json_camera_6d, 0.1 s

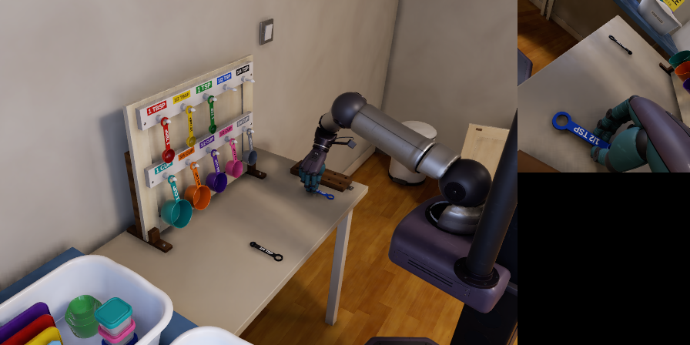R 196 56 1607, -1 85 53, -58 43 -70, 11, tips 15 30 125, 24 57 126, 7 56 126, -10 40 66, -22 39 60. Base. Camera 904, 1 -85 -52
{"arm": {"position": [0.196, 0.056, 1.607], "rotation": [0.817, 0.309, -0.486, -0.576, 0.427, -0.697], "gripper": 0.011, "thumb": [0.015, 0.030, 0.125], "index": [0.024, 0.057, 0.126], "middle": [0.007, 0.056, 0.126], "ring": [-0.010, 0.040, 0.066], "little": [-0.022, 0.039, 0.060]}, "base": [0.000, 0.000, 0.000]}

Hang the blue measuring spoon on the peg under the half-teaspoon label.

{"arm": {"position": [0.196, 0.042, 1.598], "rotation": [0.815, 0.311, -0.489, -0.579, 0.419, -0.700], "gripper": 0.000, "thumb": [0.015, 0.040, 0.123], "index": [0.023, 0.054, 0.125], "middle": [0.006, 0.054, 0.124], "ring": [-0.010, 0.040, 0.063], "little": [-0.021, 0.040, 0.058]}, "base": [0.000, 0.000, 0.000]}
